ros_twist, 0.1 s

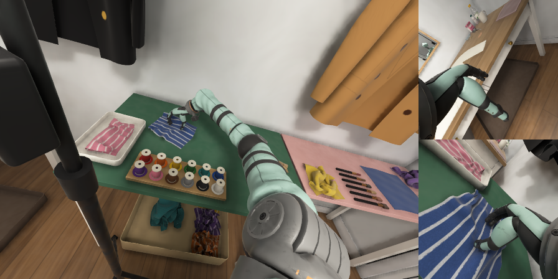R 611 -559 19, 1 1 -100, 96 29 2, 46, tips 13 10 104, 18 69 105, 3 68 105. L 666 220 168, 0 0 -100, -99 -16 0, 81, tips 13 10 103, 18 -89 104, 3 -89 105. Base. Head -55 30. Camera 213 -75 498, 31 -71 -63, -78 -57 26

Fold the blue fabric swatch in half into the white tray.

right_twist: {linear: {x: 0.000, y: 0.004, z: -0.010}, angular: {x: 0.00, y: 0.00, z: 0.00}}
right_gripper: {position: 0.046}
right_thumb: {thumb_x: 0.000, thumb_y: 0.000, thumb_z: 0.000}
right_index: {index_x: 0.000, index_y: 0.000, index_z: 0.000}
right_middle: {middle_x: 0.000, middle_y: 0.000, middle_z: 0.000}
left_twist: {linear: {x: 0.000, y: 0.000, z: 0.000}, angular: {x: 0.00, y: 0.00, z: 0.00}}
left_gripper: {position: 0.081}
left_thumb: {thumb_x: 0.000, thumb_y: 0.000, thumb_z: 0.000}
left_index: {index_x: 0.000, index_y: 0.000, index_z: 0.000}
left_middle: {middle_x: 0.000, middle_y: 0.000, middle_z: 0.000}
cmd_vel: {linear: {x: 0.000, y: 0.000}, angular: {z: 0.00}}
head: {pan: 0.00, tilt: 0.00}
